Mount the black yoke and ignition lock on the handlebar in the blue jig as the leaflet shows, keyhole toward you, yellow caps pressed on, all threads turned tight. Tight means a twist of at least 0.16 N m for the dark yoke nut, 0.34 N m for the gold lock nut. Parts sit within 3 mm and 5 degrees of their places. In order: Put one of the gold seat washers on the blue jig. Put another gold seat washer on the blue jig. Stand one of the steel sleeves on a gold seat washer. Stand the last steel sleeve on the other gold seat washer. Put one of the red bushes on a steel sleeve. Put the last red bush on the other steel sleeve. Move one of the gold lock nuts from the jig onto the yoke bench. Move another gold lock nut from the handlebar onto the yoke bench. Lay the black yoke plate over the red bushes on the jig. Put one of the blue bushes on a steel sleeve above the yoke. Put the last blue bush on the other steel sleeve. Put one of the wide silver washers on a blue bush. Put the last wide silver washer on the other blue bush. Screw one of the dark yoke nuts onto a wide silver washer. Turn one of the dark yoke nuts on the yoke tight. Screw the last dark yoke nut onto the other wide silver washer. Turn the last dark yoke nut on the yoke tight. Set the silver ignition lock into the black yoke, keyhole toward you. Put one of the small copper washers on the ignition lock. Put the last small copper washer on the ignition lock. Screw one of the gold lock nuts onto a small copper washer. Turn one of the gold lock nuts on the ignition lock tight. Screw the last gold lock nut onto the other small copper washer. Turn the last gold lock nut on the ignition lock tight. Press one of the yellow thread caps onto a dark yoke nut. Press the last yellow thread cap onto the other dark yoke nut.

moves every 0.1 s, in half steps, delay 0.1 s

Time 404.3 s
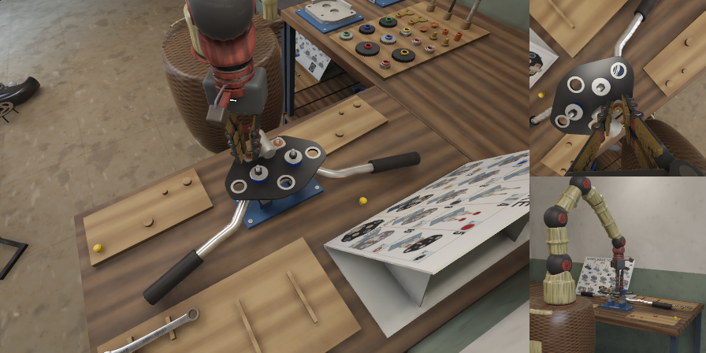C554 R486609345500600500402500520018e469464416

R500498500500500500490
hold
R498496501500502500500
hold
hold
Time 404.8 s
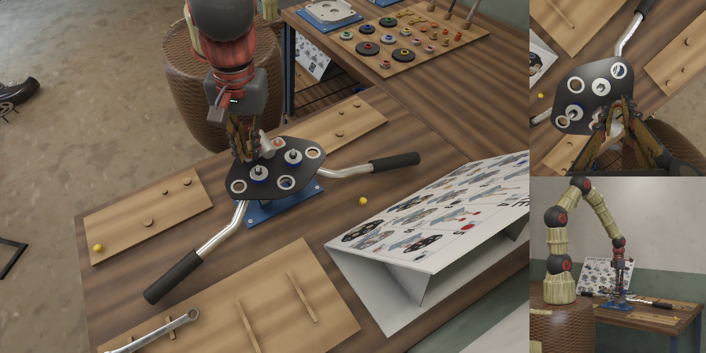C554 R486609345500600500402500521014e469465415

R500496502500504500500
R500496502500512500500
R497496503498542500500
R495496503498576500500
R493496504500596500500
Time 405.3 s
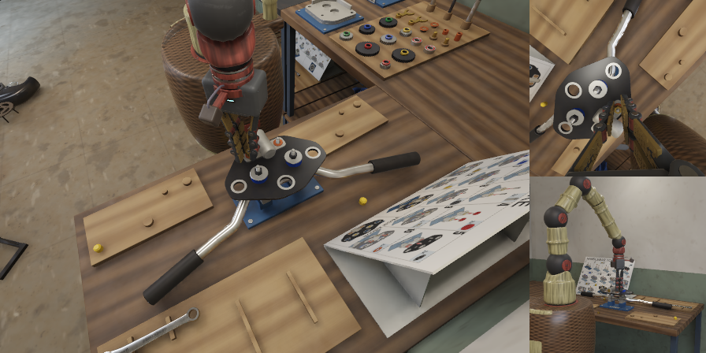C554 R485609345500600500408500540013e469464416

R493496504500600500500
R494496507500600500500
R496496507500594500500
R497496505500560500500
R498496501500524500500
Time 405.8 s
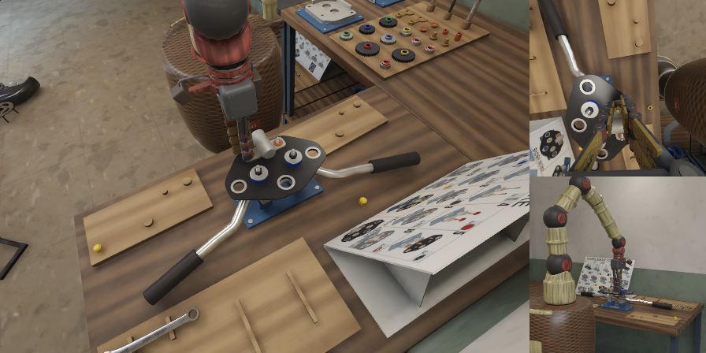C554 R484609346500600500468500595013e469464417

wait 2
R500496500500500500510
R500496500498500500505
R500496500498496500500
R500496500500488500500
R500496498500458500500
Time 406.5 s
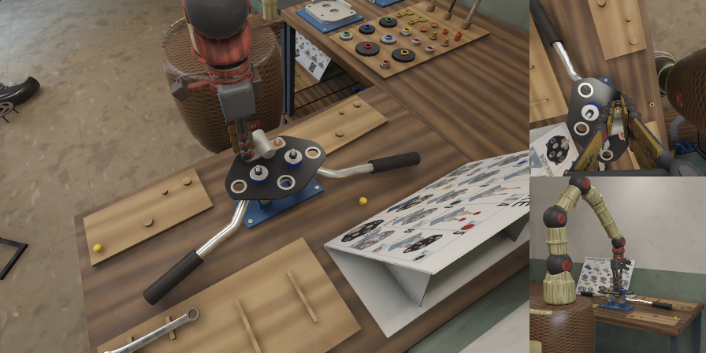C554 R484609346500600500471500596013e469464417

R503498497500424500500
R503498497500404500500
R503498497500400498500
R505498497500402498500
R504498499500410500500
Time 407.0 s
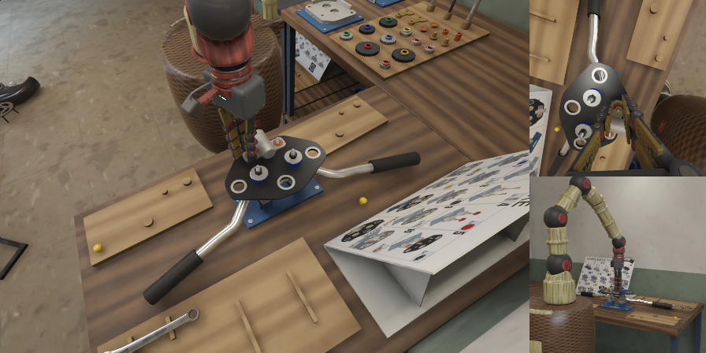C554 R485609345500600500420500560018e469464416

R504496501498440500500
hold
hold
hold
R498498501500502500490
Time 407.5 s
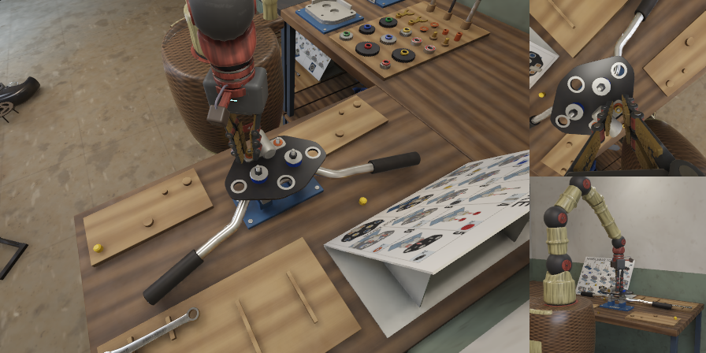C554 R486609345500600500402500520018e469464416

hold
hold
hold
R500496502500504500500
R498496501500512500500
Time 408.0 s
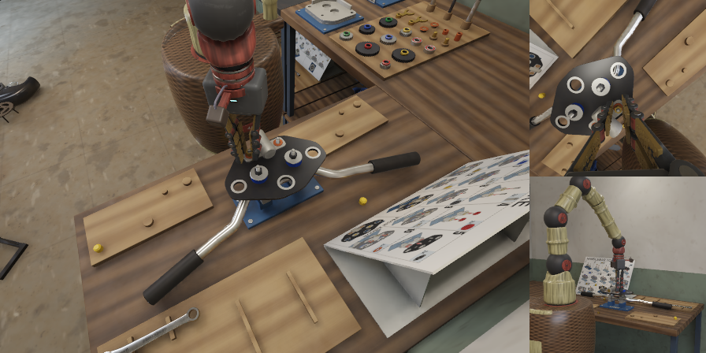C554 R486609345500600500402500521016e469464416

R498496501500542500500
R495496503500576500500
R493496504500596500500
R493496504500600500500
R494496507500600500500
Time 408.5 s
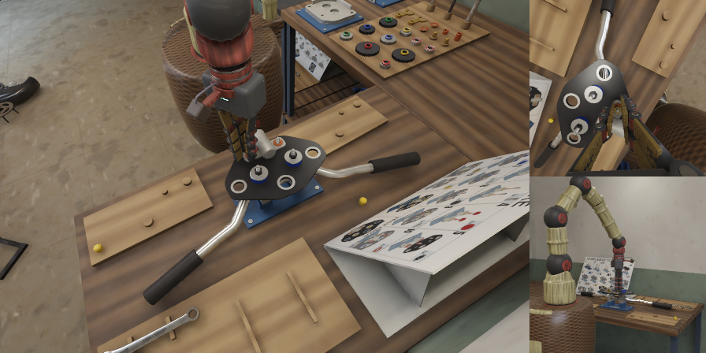C554 R485609345500600500422500562013e469464416

R494496507500592500500
R497496505500560500500
hold
hold
hold
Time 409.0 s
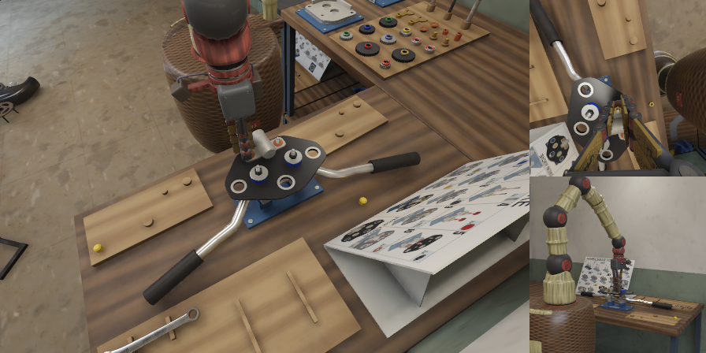C554 R484609346500600500472500596013e469464417

R498496500500500500510
R498496500500500500505
R498496500498498500500
R500496500498488500500
R500496498500456500500
R501498496500424500500
R503498497500406500500
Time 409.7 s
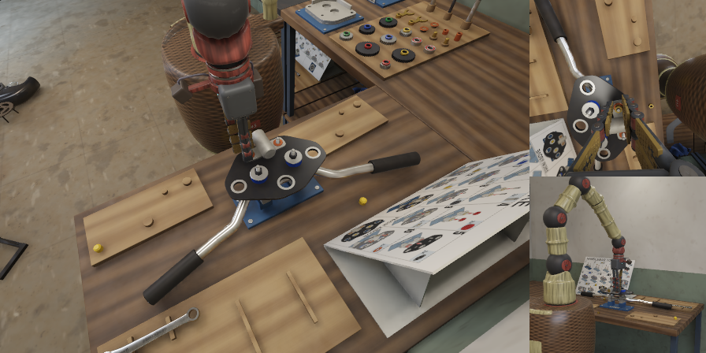C554 R484609346500600500460500592018e469464417

R505498497500402500500
R506498499500402500500
R506498499500408500500
R502496500500440500500
R500496500
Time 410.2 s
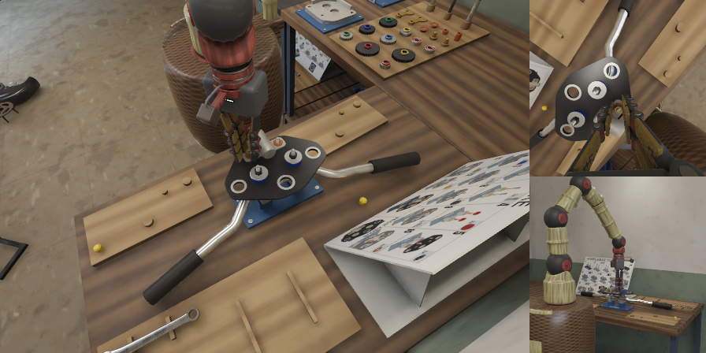C554 R486609345500600500405500531018e469465415

hold
hold
R500498502500500498490
hold
R498498501500502500500
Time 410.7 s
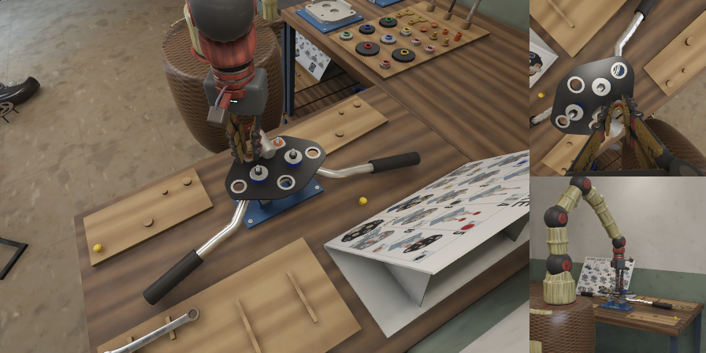C554 R486609345500600500402500521018e469465415

hold
R498496501498504500500
R498496501498512500500
R497496503500542500500
R495496505500576500500
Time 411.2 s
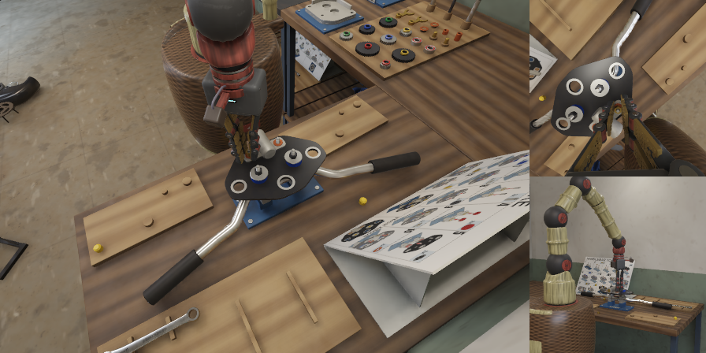C554 R486609345500600500404500528014e469465416

R493496504500596500500
R494496507500600500500
R494496507500600500500
R496496507500592500500
R497496505500560500500
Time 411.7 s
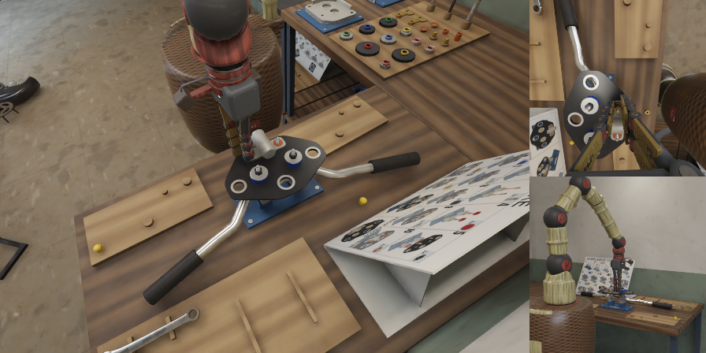C554 R484609346500600500455500589013e469464416

R500496502500526500500
hold
hold
R500496500500500500510
R500496500500498500505
R500496500498496500500
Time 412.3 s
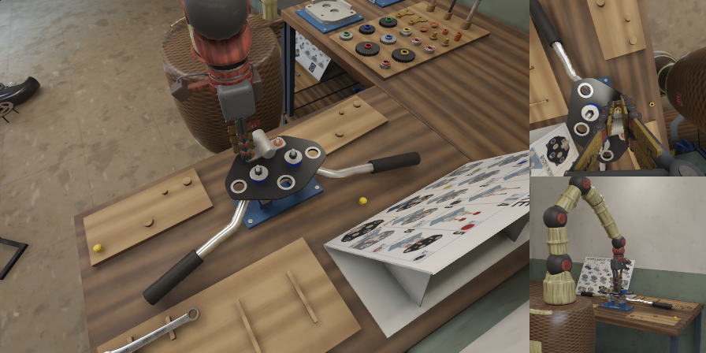C554 R484609346500600500473500596013e469464416

R500496500498488500500
R500498500500456500500
R500498498500424500500
R503498497500406500500
R505496497500402500500
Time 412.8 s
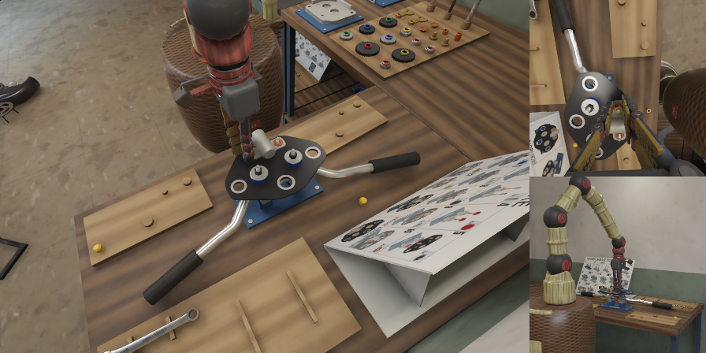C554 R485609346500600500446500584018e469464416

R507498498500400500500
R506498499500408498500
R502498500500442498500
R500496500500476500500
hold
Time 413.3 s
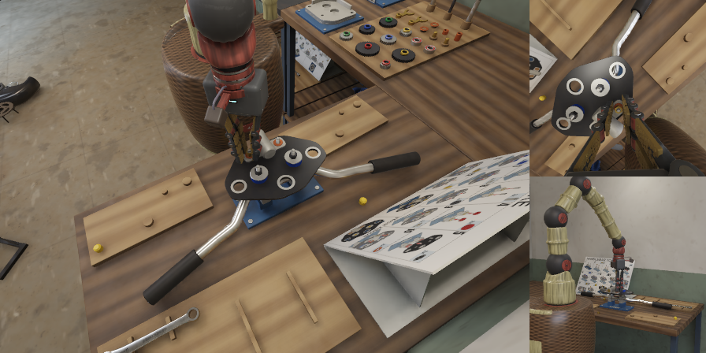C554 R486609345500600500403500523018e469465415

R500496502
R498496501500502500490
hold
hold
R500498502
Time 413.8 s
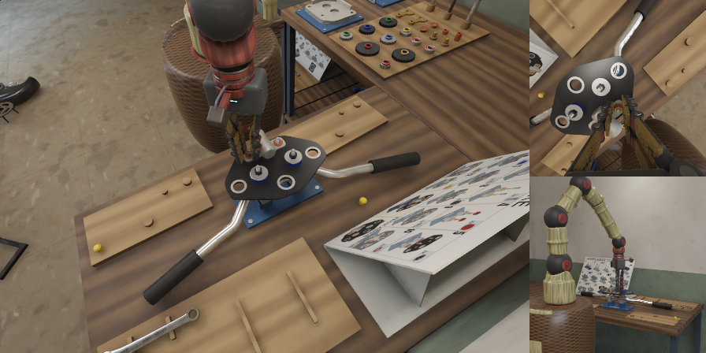C554 R486609345500600500402500521018e469465415

R500498502500502500500
R500498502500504500500
R500498502500512500500
R497498503500542500500
R495498505498576500500
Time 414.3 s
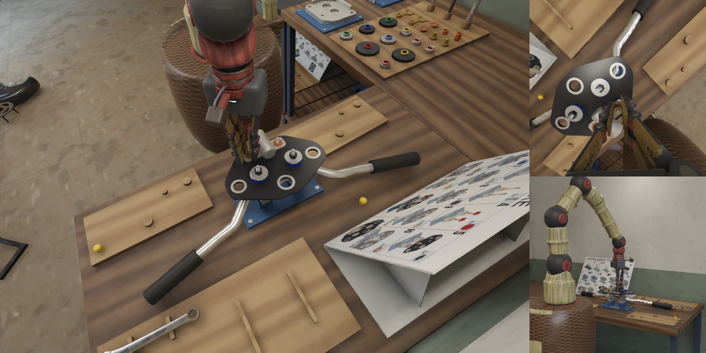C554 R486609345500600500403500524013e469465415

R493498504498596500500
R494496507500602500500
R494496507500600500500
R496496507500594500500
R497496503500562500500
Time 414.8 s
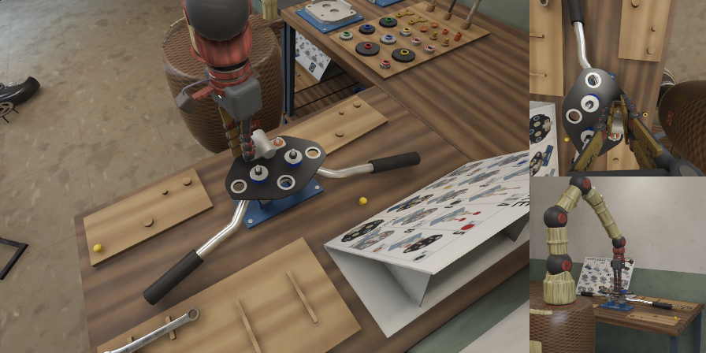C554 R484609346500600500448500585013e469464416

R500496502
hold
hold
R500498502500500500500
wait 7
R500496502500500500510
R500496500498500500505
R500496500498498500500
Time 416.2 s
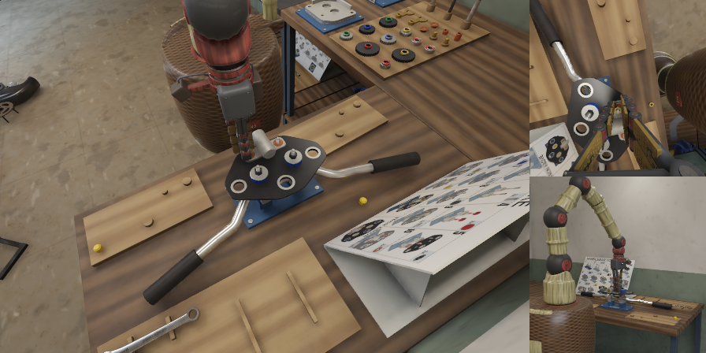C554 R484609346500600500472499596013e469464416

R500496498498488500500
R501498496500456500500
R503498497500424500500
R503498497500406498500
R505496497500402498500
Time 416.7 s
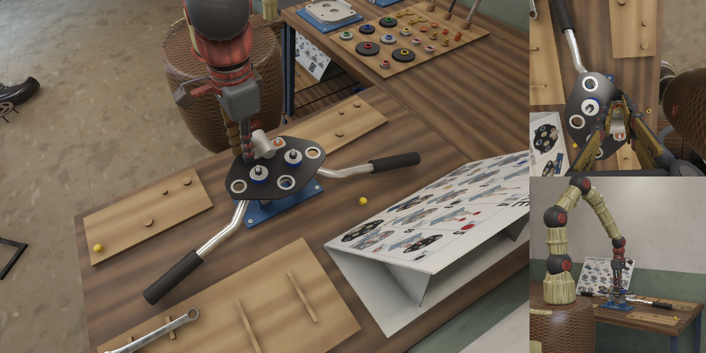C554 R485609346500600500446500584018e469464416

R505496497500402500500
R504498499500408500500
R504498501498440500500
hold
hold
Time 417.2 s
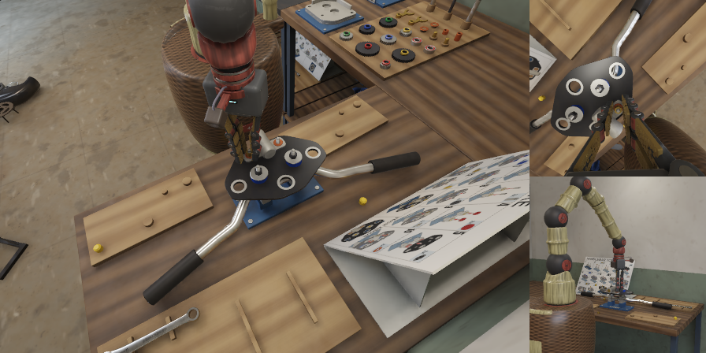C554 R486609345500600500402500522018e469465415

hold
R498498501500500500490
hold
R498496501500502500500
hold
R498496501500504500500
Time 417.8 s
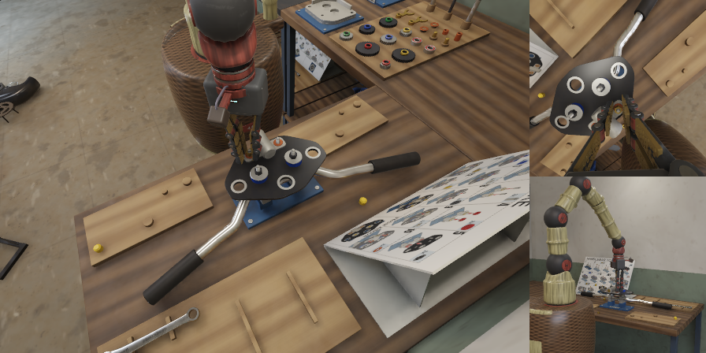C554 R486609345500600500402500521016e469465415

R500496502500512498500
R498496501500542500500
R495496503500576500500
R493496504500596500500
R493496504500600500500
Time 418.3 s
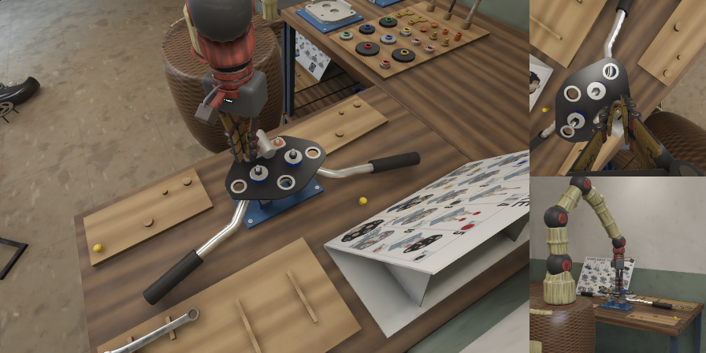C554 R485609345500600500412500547013e469465416

R494496507500600500500
R496496507500592500500
R497496503500560500500
hold
R500496500500506500500
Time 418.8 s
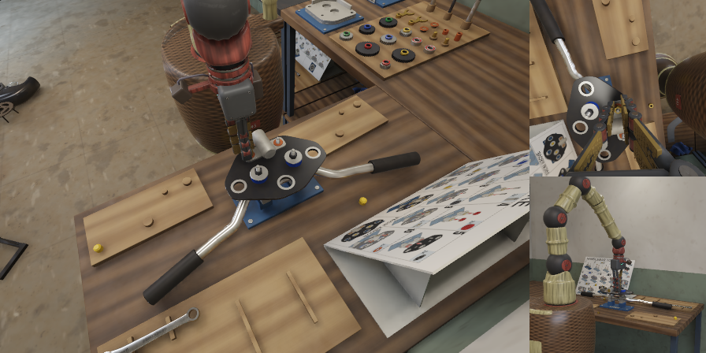C554 R484609346500600500470500595013e469464416

hold
hold
R500498502
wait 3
R500496500500498500510
R500496500500498500505
R500496500500496500500
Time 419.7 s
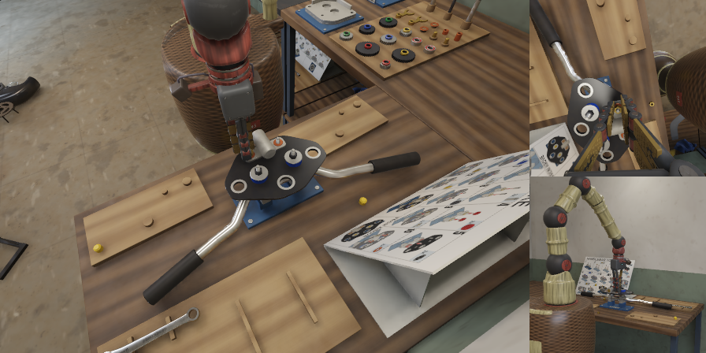C554 R484609346500600500473500596013e469464416

R500496498498488500500
R501496496498456500500
R501498496500422500500
R503498497500404498500
R503498497500400498500
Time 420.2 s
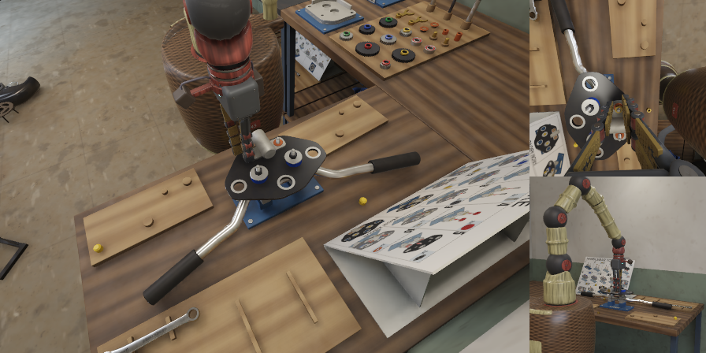C554 R485609346500600500446500584018e469464416

R505496497500402500500
R504496499500408500500
R504498501500442500500
R501498502498478500500
R500498502498496500500
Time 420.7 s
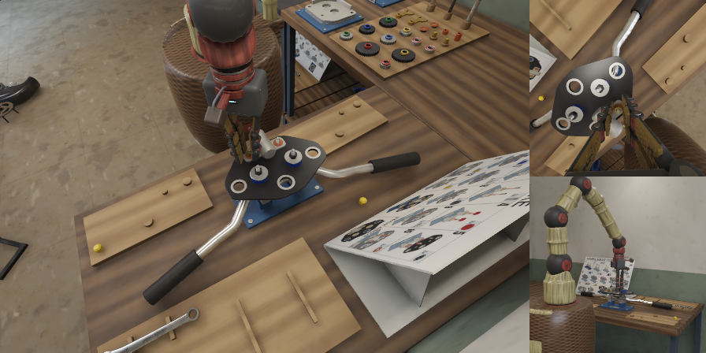C554 R486609345500600500403500522018e469465415

hold
hold
R500496502500502500490
hold
hold
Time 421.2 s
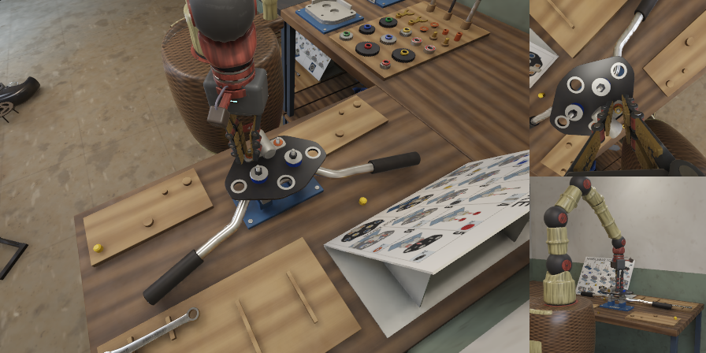C554 R486609345500600500402500521018e469465415

R498498501500502500500
R500498502500504498500
R500498502500512498500
R498498501500542500500
R495498503500576500500
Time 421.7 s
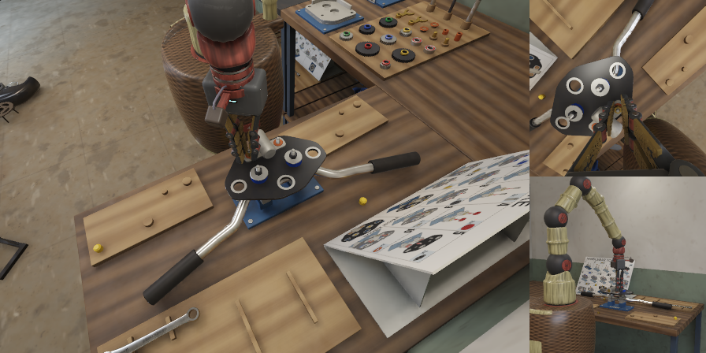C554 R486609345500600500403500525013e469465415

R493498504500596500500
R494496507500600500500
R494496507500600500500
R496496507500594500500
R497496505500562500500
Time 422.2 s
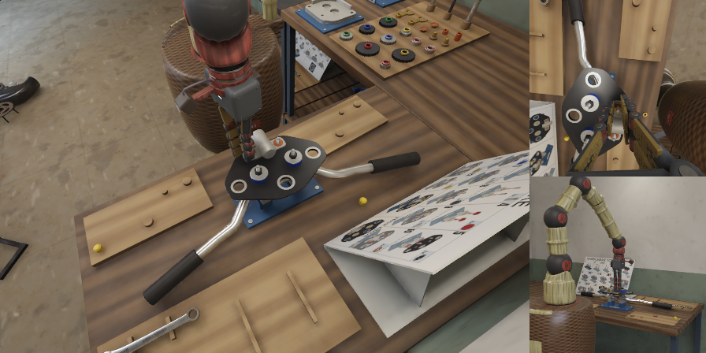C554 R484609346500600500447500585013e469464416

hold
hold
hold
R500496500498502500510
R500496500498500500505
R500496500500498500500
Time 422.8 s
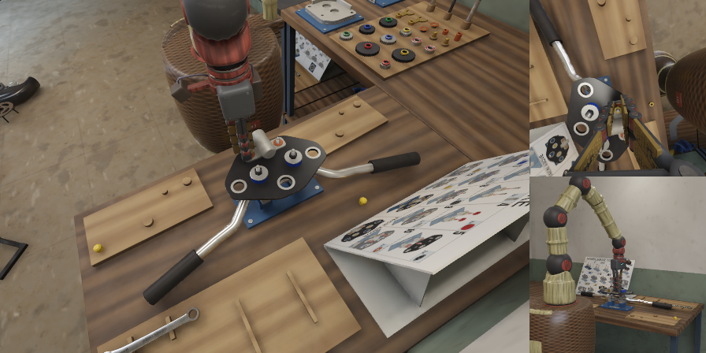C554 R484609346500600500472500596013e469464416

R500496500500488500500
R500498498500458500500
R500498498500424500500
R503498497500406500500
R505498497500402500500
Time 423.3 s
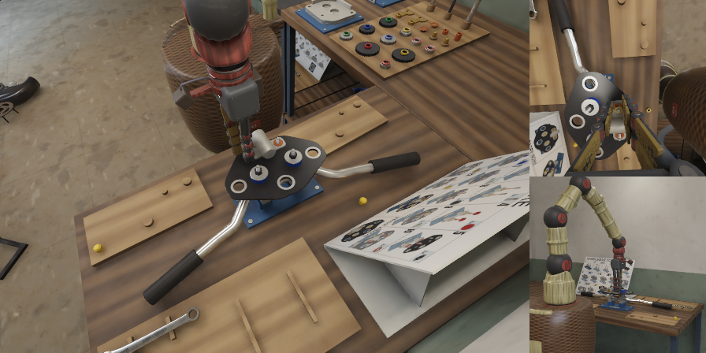C554 R485609346500600500446500584018e469464416

R507498498500402500500
R506496499499408498500
R502496500499440498500
hold
R498498501500496500500
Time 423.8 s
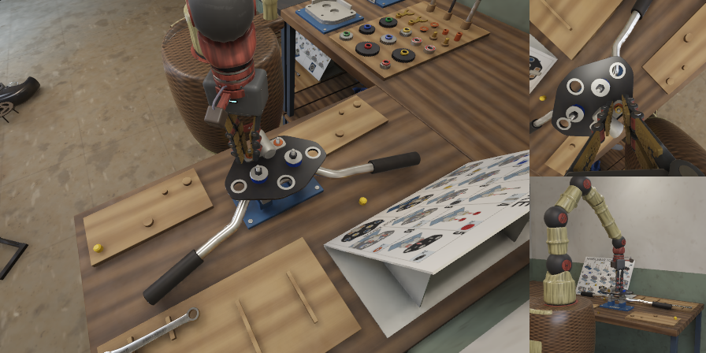C554 R486609345500600500403500522018e469465415

hold
R500498502500500500490
R500496502500502500500
hold
hold
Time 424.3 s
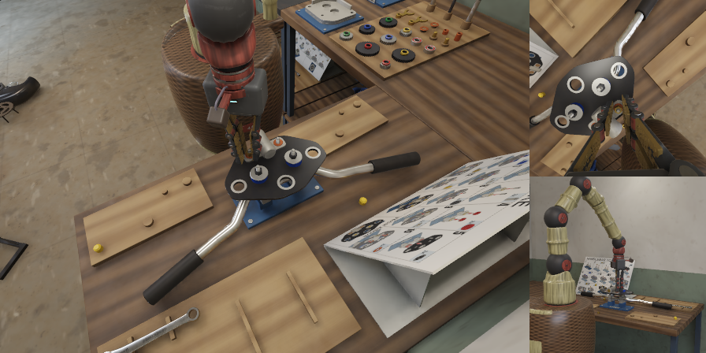C554 R486609345500600500402500521018e469465415

R498498501500502500500
R500498502500504500500
R500498502500512500500
R497498503500542500500
R493498502500576500500
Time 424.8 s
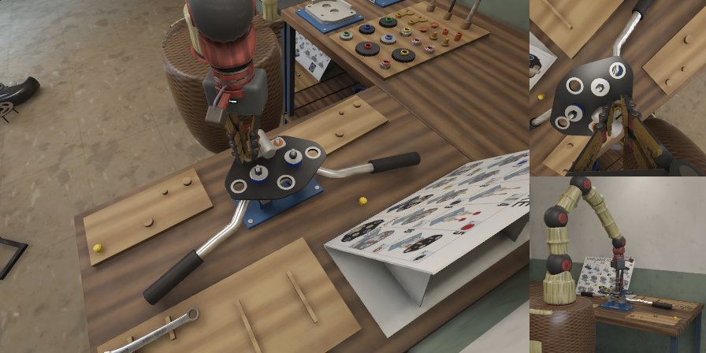C554 R486609345500600500403500524013e469465415

R493498504500596500500
R492498506500600500500
R494498507500600500500
R494498507500592502500
R497496505500560502500
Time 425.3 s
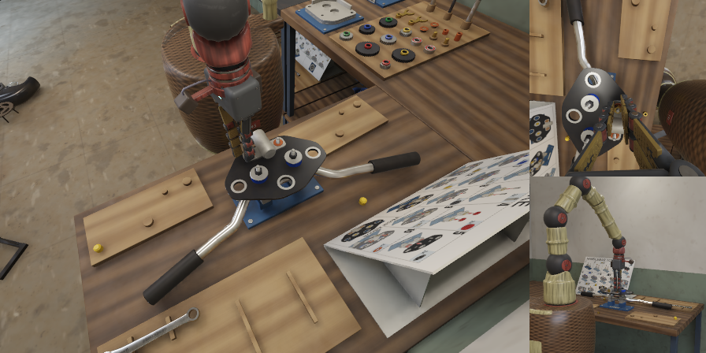C554 R484609346501600500448500585013e469464416

hold
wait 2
R498498500500500500510
R498498500500500500505
R498498500498496500500
R498498500498488500500
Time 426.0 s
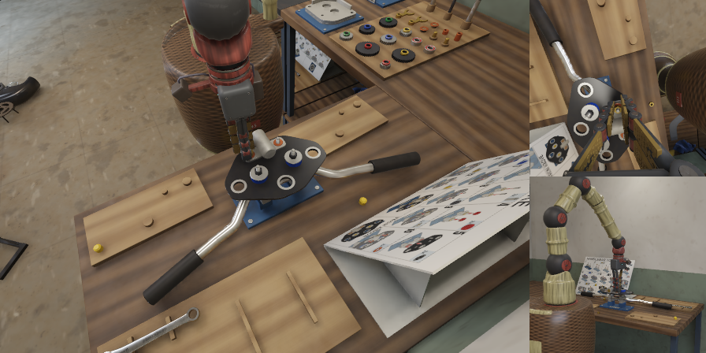C554 R484609346500600500472500596013e469464416

R500498498500458500500
R503498497502424500500
R503496497500406498500
R505496497500402498500
R504496499498402500500
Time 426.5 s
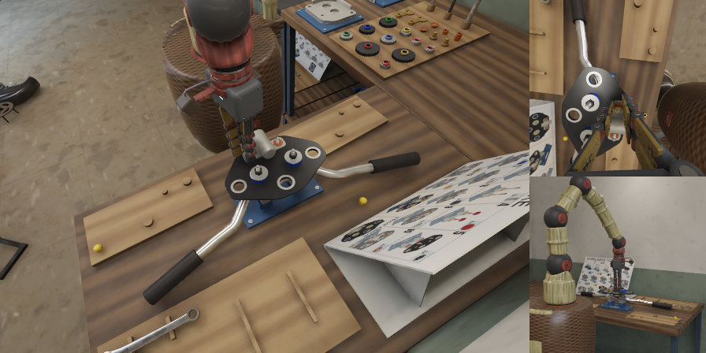C554 R485609345500600500432500573018e469464416

R504498499500408500500
R504498501500440500500
hold
hold
hold
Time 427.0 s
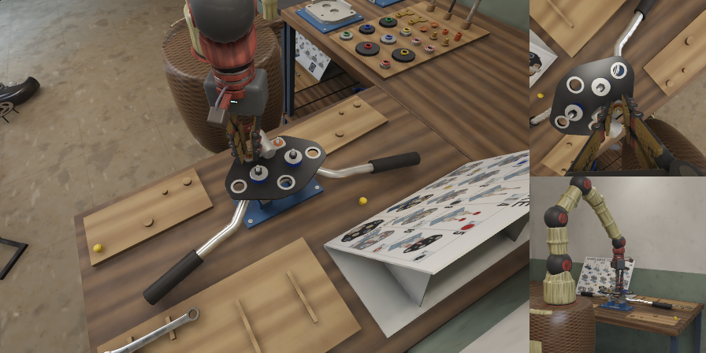C554 R486609345500600500402500521018e469465415

R498496501500500500490
hold
R498498501500502500500
hold
R498498501500504500500
R498496501500512500500
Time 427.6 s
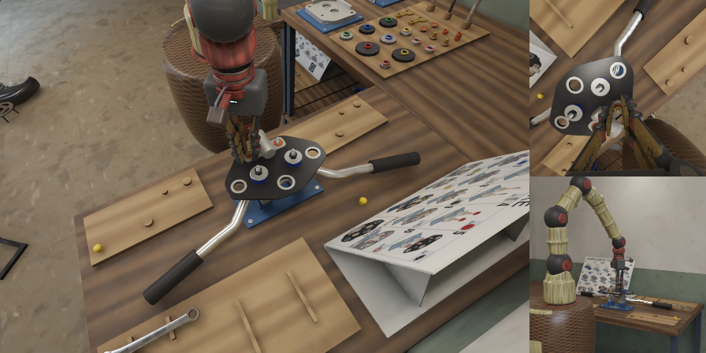C554 R486609345500600500402500522014e469465415

R495496503498542500500
R493496502498574500500
R493496504500594500500
R492496506500600500500
R494496507500600500500
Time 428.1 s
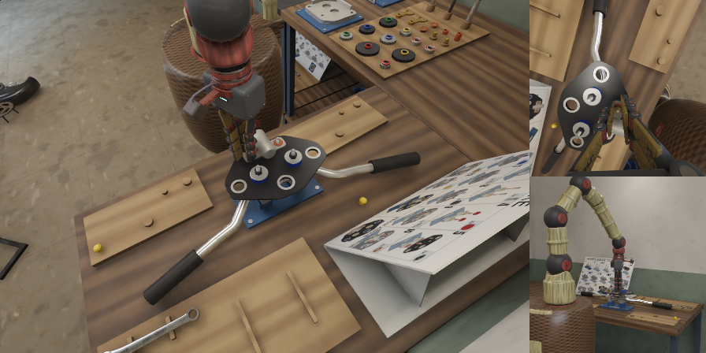C554 R485609345500600500427500569013e469465416

R494496507500592500500
R497496505500560500500
hold
hold
hold
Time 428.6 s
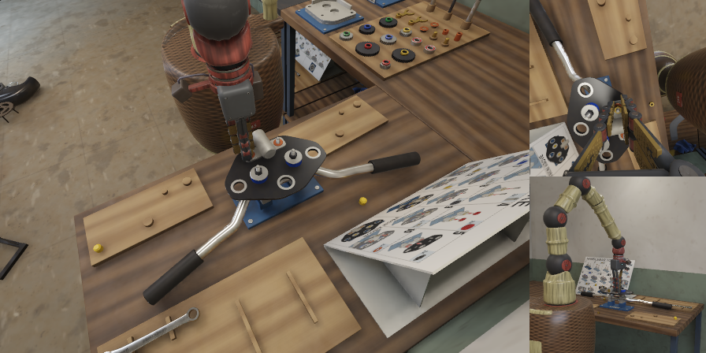C554 R484609346500600500472500596013e469464416

R498496500500500500510
R498496500500500500505
R498496500500498500500
R498496500498488500500
R500496498498456500500
R502498499500424500500
R503498497502406500500
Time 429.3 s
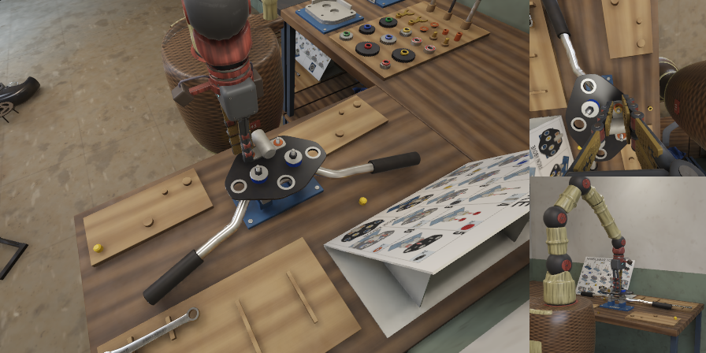C554 R484609346500600500453500588018e469464416

R505498497500402500500
R505498497500402498500
R504496499500408498500
R502496500500440500500
hold
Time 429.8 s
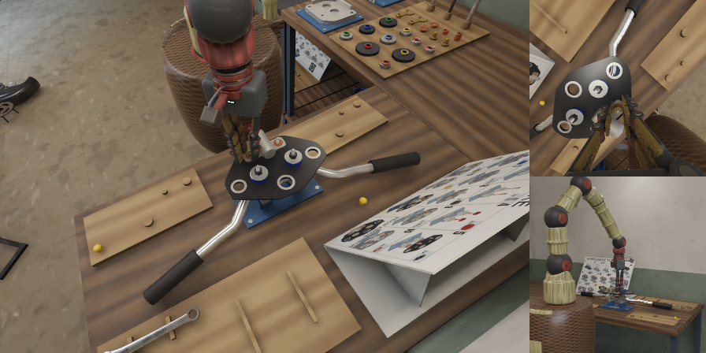C554 R486609345500600500403500525018e469465415

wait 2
R500498502500500500490
hold
R500498502500502500500
hold
R498496501500504500500
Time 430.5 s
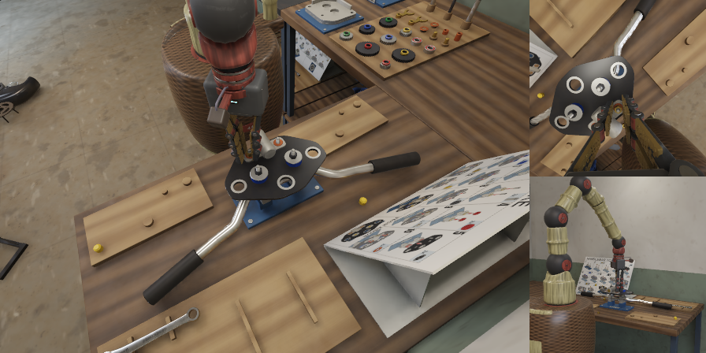C554 R486609345500600500402500521017e470465415

R498496501500512500500
R496496501498542500500
R493496502498576500500
R493496504498594500500
R493496504500600500500
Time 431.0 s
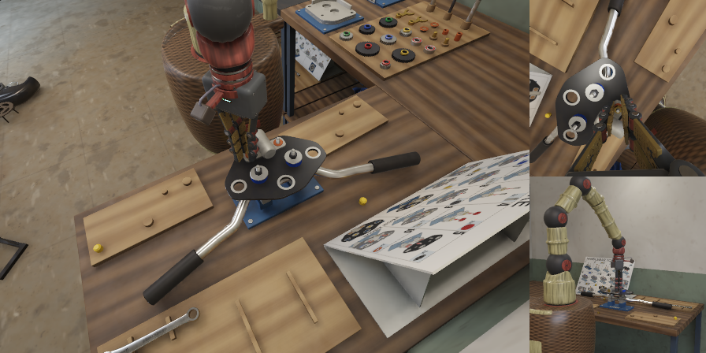C554 R485609345500600500417500555013e469465415

R494496507500600500500
R494496507500592500500
R495496505500560500500
R498496501
hold
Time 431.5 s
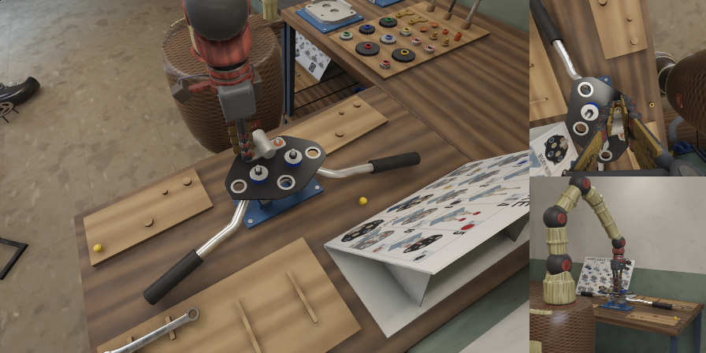C554 R484609346500600500472500596013e469464416

hold
R498496500500500500510
R498496500500500500505
R498496500500496500500
R498496500500488500500
R500498500500456500500
R502498499500424500500
